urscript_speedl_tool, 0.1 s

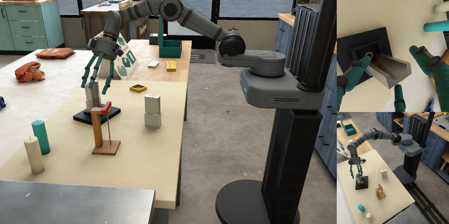R -305 438 1086, -29 80 -52, 11 -51 -85, 85. Base. Camera 566, 0 45 89, 100 0 0

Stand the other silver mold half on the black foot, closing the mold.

speedl(in_tool([-0.002, 0.002, -0.004, 0.00, 0.00, 0.00]), a=5)
rq_move(85)
set_base([0.000, 0.000, 0.00])
